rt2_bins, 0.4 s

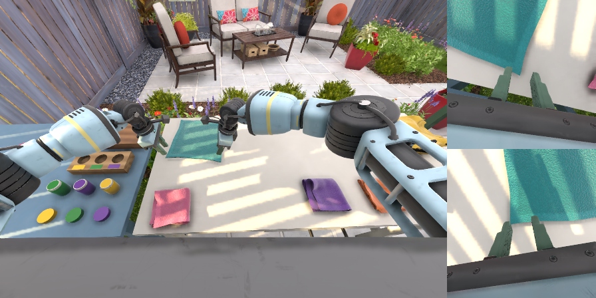R 572 18 851, 5 24 -97, 100 1 5, 33. L 571 255 850, 5 -23 -97, -100 -8 -3, 32. Base. Head 0 52. Camera 162 0 1360, 62 0 -78, 0 -100 0

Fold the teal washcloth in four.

0 129 132 105 128 128 128 178 131 127 106 128 125 113 181 128 128 128 128 128
